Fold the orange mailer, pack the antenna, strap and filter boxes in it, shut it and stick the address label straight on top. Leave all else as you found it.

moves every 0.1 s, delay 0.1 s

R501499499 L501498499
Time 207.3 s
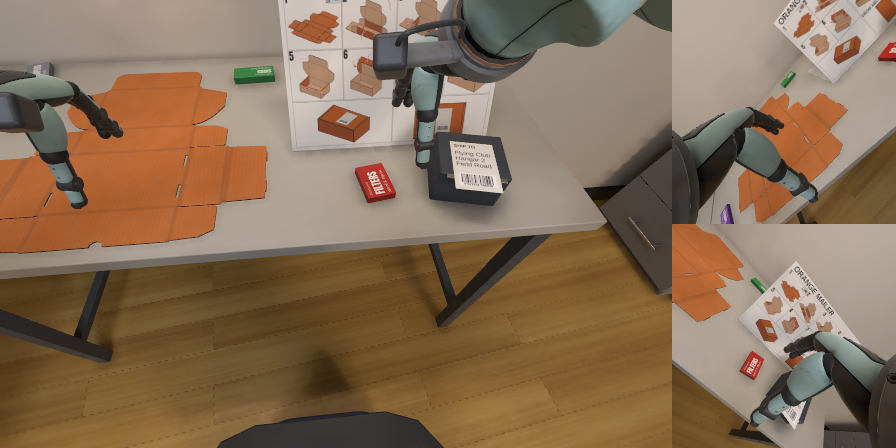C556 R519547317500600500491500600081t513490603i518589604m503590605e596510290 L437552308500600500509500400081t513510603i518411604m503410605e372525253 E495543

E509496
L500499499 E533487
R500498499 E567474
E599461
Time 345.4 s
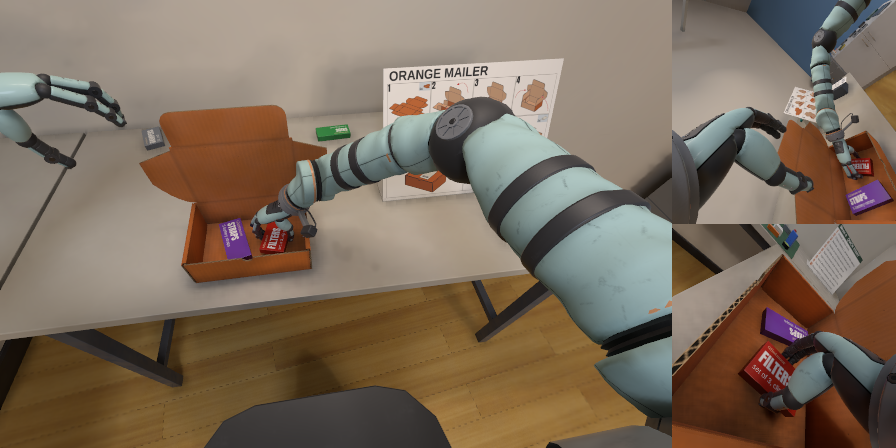C553 R465638347500600500401500512051t512506604i518569605m503570605e536547317 L423555326535591523424542451069t513502604i518420605m503420605e365534239 E492549

Rt500499500i500502500m500502500
Rt500499500i500503500m500503500
Rt500498500i500503500m500503500
Rt500492500i500509500m500509500
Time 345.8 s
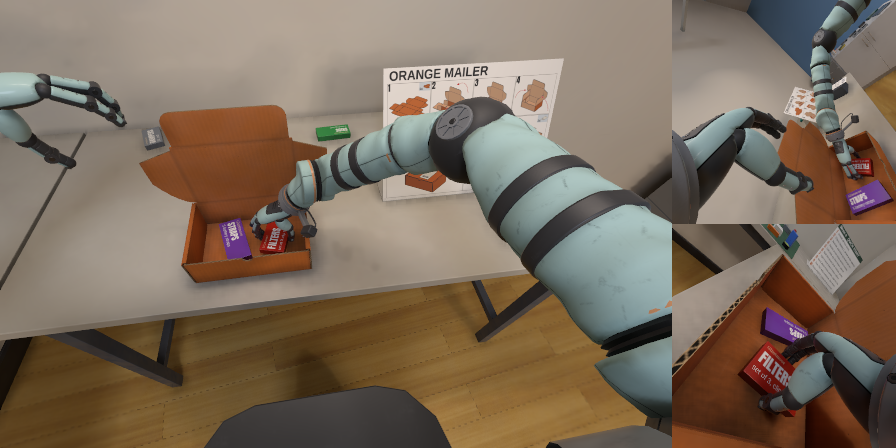C553 R465638347500600500401500512055t512504604i518572605m503572605e536547317 L423555326535591523424542451069t513502604i518420605m503420605e365534239 E492549

Rt500491500i500511500m500511500
hold
hold
hold
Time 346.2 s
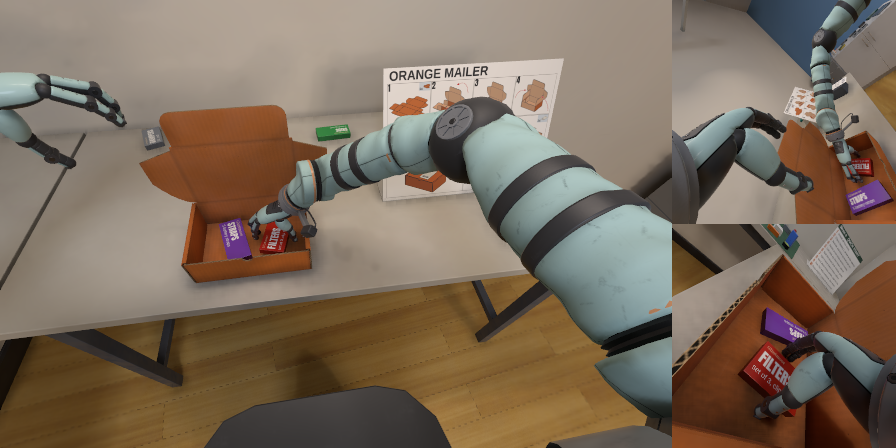C553 R465638347500600500401500512075t512495604i518583605m503583605e536547317 L423555326535591523424542451069t513502604i518420605m503420605e365534239 E492549

Rt501500500
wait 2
R501489499
R501471499
R502459499
R503455499
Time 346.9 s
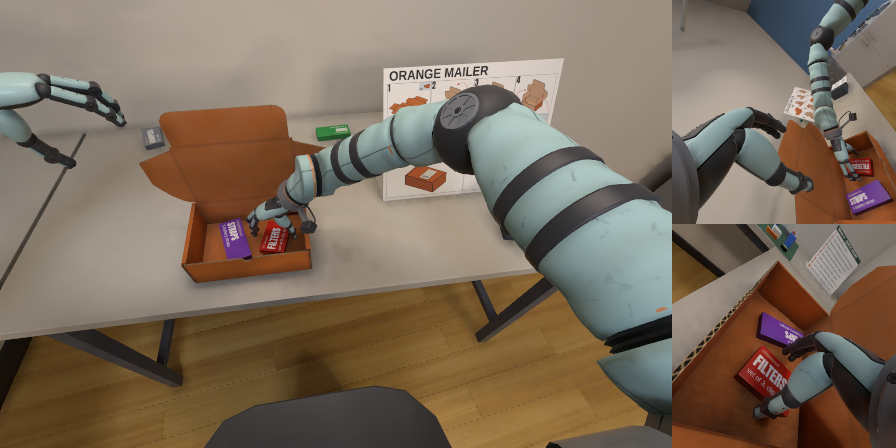C553 R465632347500600500401500512076t513495604i518583605m503583605e537542317 L423555326535591523424542451069t513502604i518420605m503420605e365534239 E492549

R508457498500500501500
R516460498500501502500
R526462498501501504500
R535465498501502506500
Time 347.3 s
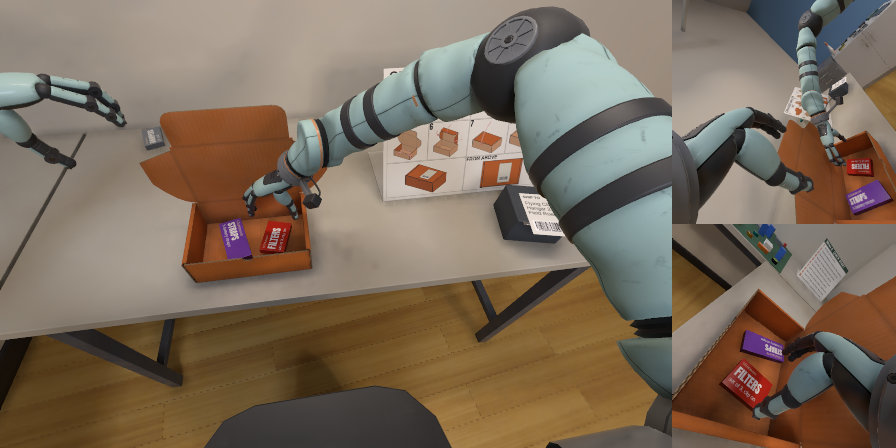C553 R470612347498600501401498513076t513495604i518583605m503583605e547522317 L423555326535591523424542451069t513502604i518420605m503420605e365534239 E492549

R541466497501502506500
R543467497501502506500
R543468497501502507500
R543468497500502507500
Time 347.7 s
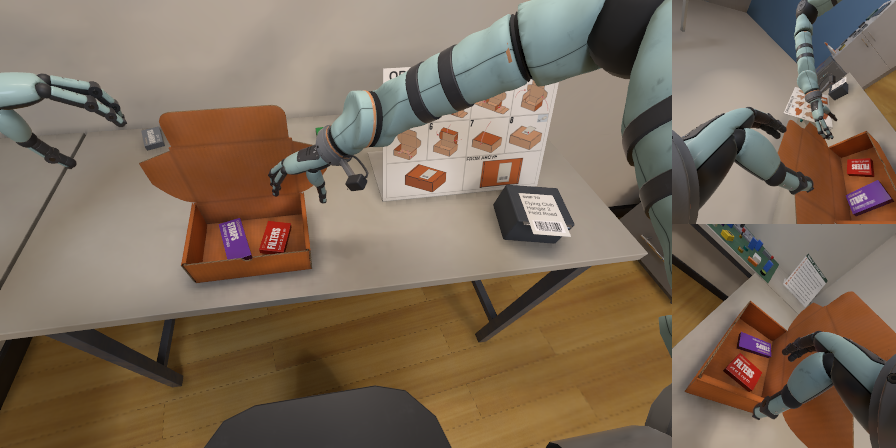C553 R484599346489599503402489516076t513495604i518583605m503583605e563515314 L423555326535591523424542451069t513502604i518420605m503420605e365534239 E492549

R543468497500502506500
R544468498501503506500
R544468498501503506500
R544468497501502506500
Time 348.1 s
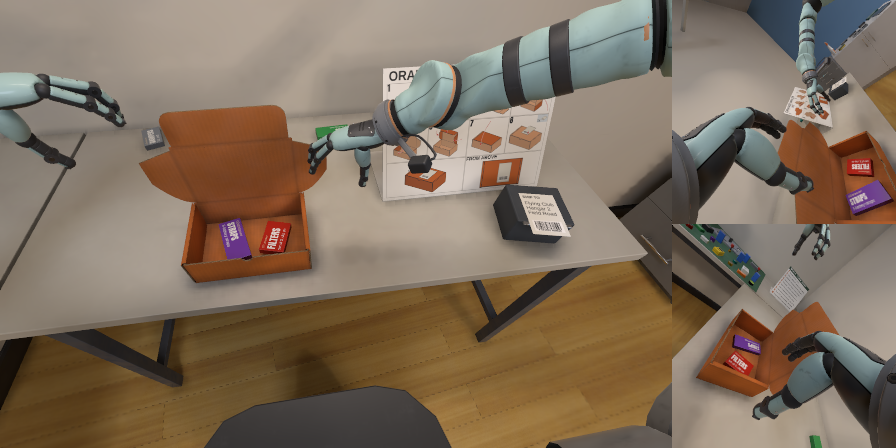C553 R502585345480598506404479520076t513495604i518583605m503583605e586510306 L423555326535591523424542451069t513502604i518420605m503420605e365534239 E492549

R544468497501502507500e544505469
R543468498501502507500e540507468
R544469498501503506500e534506467
R544468498501503506500
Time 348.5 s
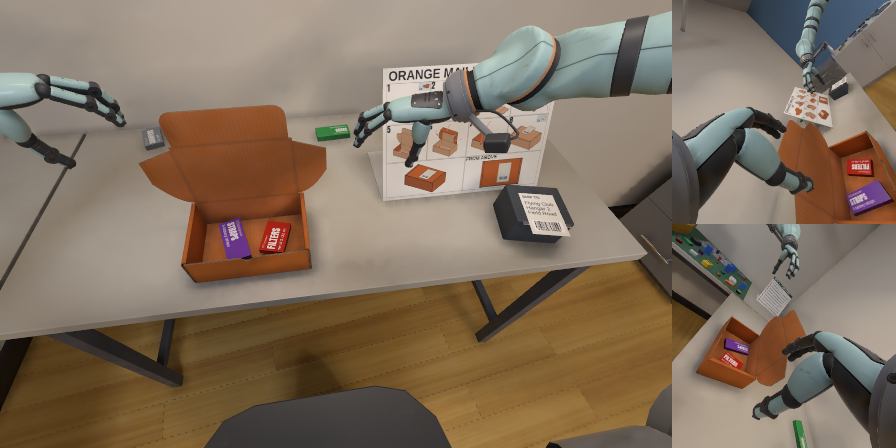C553 R520572345470595509408469522076t513495604i518583605m503583605e605511292 L423555327535591523424542451069t513502604i518420605m503420605e364534239 E492549

R543468498501502507500
R543468498501502507500
R534475498500502505500
R517488499500501502500
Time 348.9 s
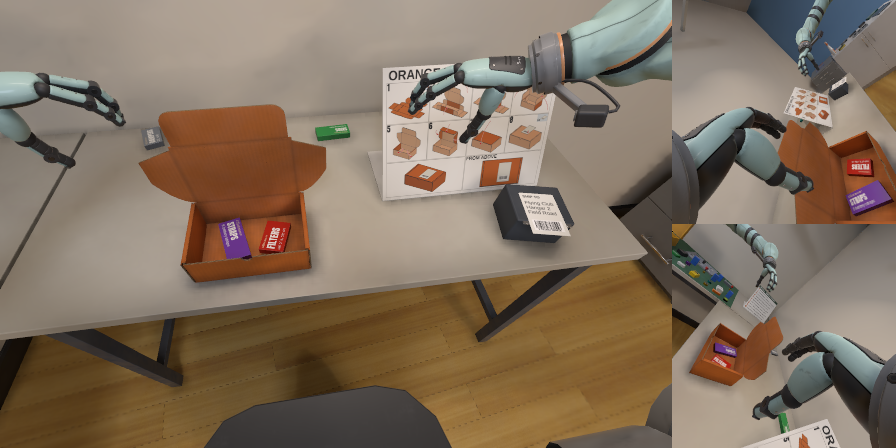C553 R538558344461591512412459525076t513495604i518583605m503583605e617513277 L423555327535591523424542451069t513502604i518420605m503420605e364534239 E492549

hold
R500499500
hold
B500499500
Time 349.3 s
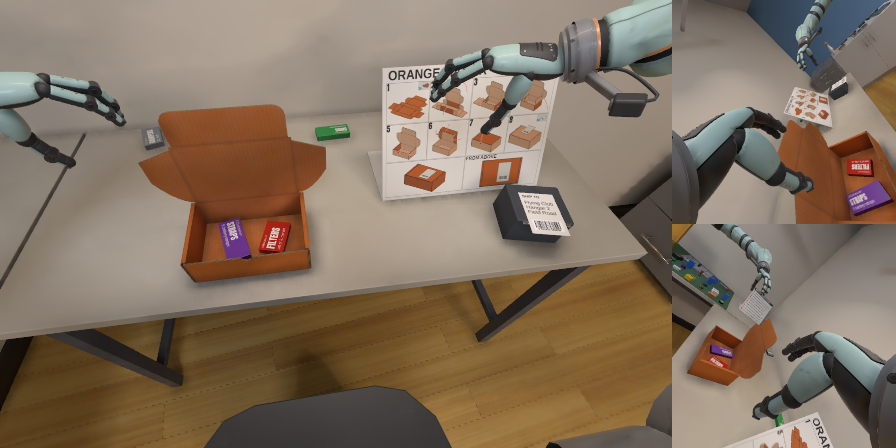C553 R542555344459591512413458526076t513495604i518583605m503583605e619514274 L423555327535591523424542451069t513502604i518420605m503420605e364534239 E492549

B499495502
B498490504
B497485506
B496479507
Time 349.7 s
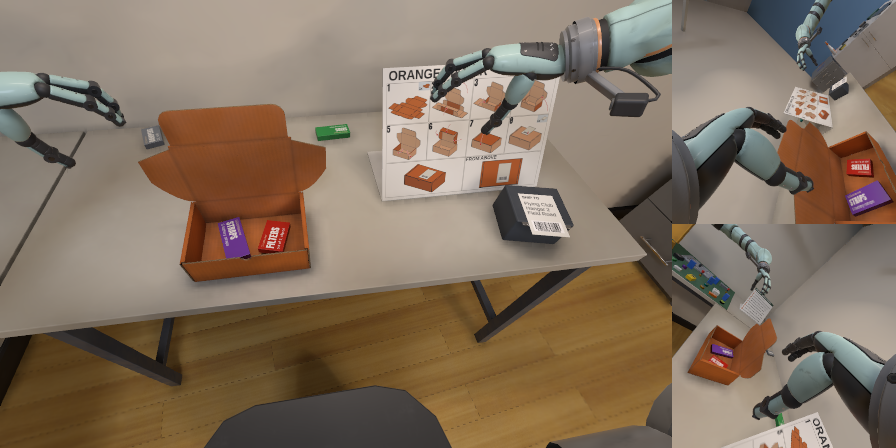C553 R543555344460591512413458526076t513495604i518583605m503583605e620514274 L423555327535591523424542451069t513502604i518420605m503420605e366534239 E492549

B494474509
B493469511
B493465513
B492461514
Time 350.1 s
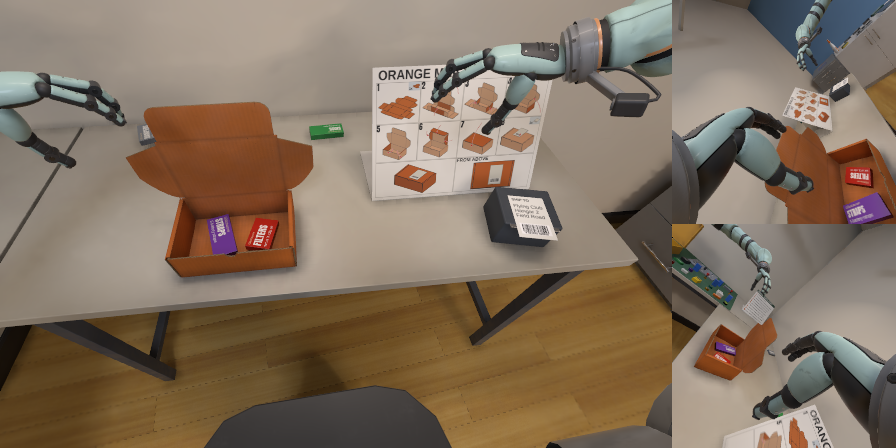C553 R543555344460591512413458526076t513495604i518583605m503583605e620514273 L423555327535591523424542451069t513502604i518420605m503420605e365534239 E492549

B491456515
B491451517
B490448519
B489445520
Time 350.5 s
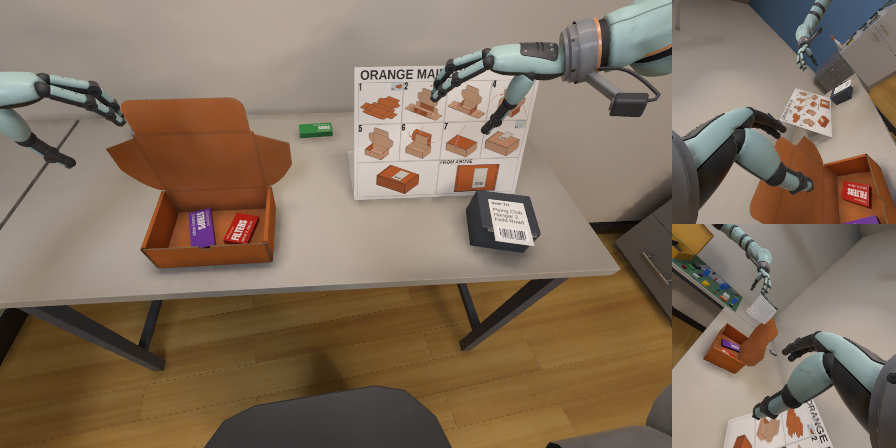C553 R543555344460591512413458526076t513495604i518583605m503583605e620514274 L423555327535591523424542451069t513502604i518420605m503420605e365534239 E492549

B488441521
B488438522
B488435523
B487433524
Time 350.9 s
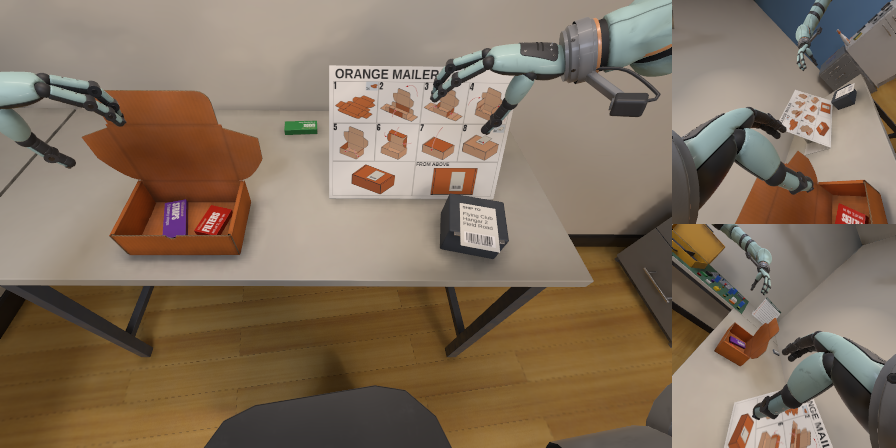C553 R543555344460591512413458526076t513495604i518583605m503583605e619514274 L423555327535591523424542451069t513502604i518420605m503420605e365534239 E492549

B487432525
B487430525
B486429525
B486428526
